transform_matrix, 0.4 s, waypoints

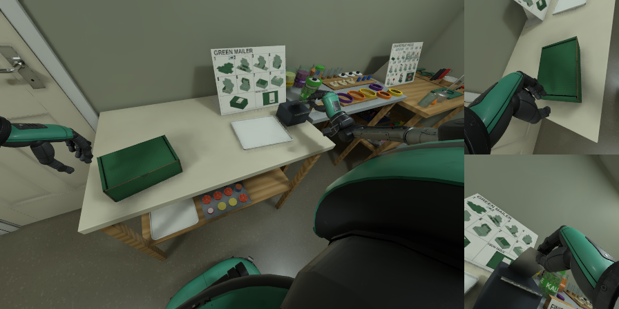R 501 -685 146, 91 -10 -41, 41 -5 91, 0, tips 14 42 123, 20 52 125, 4 54 125, -12 49 120, -28 50 110. L 530 164 144, -5 6 -100, -61 79 8, 24, tips 15 -27 125, 21 -67 126, 4 -66 125, -12 -67 122, -28 -69 109. Base. Head -30 42. Camera 129 -42 485, 55 -37 -75, -50 -87 7
right matrix: 0.116 0.407 0.906 0.501 0.993 -0.051 -0.104 -0.685 0.004 0.912 -0.410 0.146; gripper: 0.000; thumb: 0.014 0.042 0.123; index: 0.020 0.052 0.125; middle: 0.004 0.054 0.125; ring: -0.012 0.049 0.120; little: -0.028 0.050 0.110
left matrix: -0.794 -0.606 -0.050 0.530 -0.608 0.792 0.063 0.164 0.001 0.080 -0.997 0.144; gripper: 0.024; thumb: 0.015 -0.027 0.125; index: 0.021 -0.067 0.126; middle: 0.004 -0.066 0.125; ring: -0.012 -0.067 0.122; little: -0.028 -0.069 0.109
base: 0.000 0.000 0.000
head: -0.524 0.734

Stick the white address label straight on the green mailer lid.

right matrix: 0.108 0.397 0.912 0.489 0.994 -0.045 -0.098 -0.682 0.002 0.917 -0.399 0.181; thumb: 0.015 0.054 0.119; index: 0.020 0.043 0.122; middle: 0.004 0.050 0.123; ring: -0.013 0.049 0.121
left matrix: -0.794 -0.606 -0.049 0.530 -0.608 0.792 0.063 0.164 0.001 0.080 -0.997 0.144; thumb: 0.015 -0.028 0.124; index: 0.021 -0.067 0.125; middle: 0.004 -0.067 0.125; little: -0.028 -0.070 0.109
